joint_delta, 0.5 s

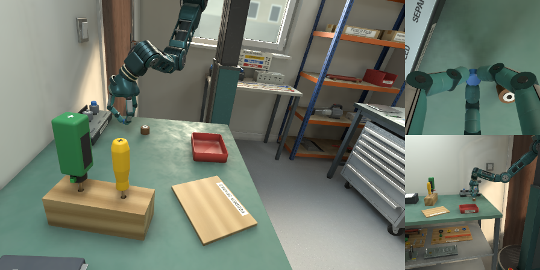R joints -71 38 69 -37 -91 -115, 314 472 47, 0 1 -100, -100 0 0, 12, tips 0 -13 151, 13 8 151, -13 7 151. Torso joints 690. Base. Camera 150 1226 393, -14 -88 -45, -99 9 13

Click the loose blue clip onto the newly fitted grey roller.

R571600438522508423505t500523485i469482475m531482476 B500500500
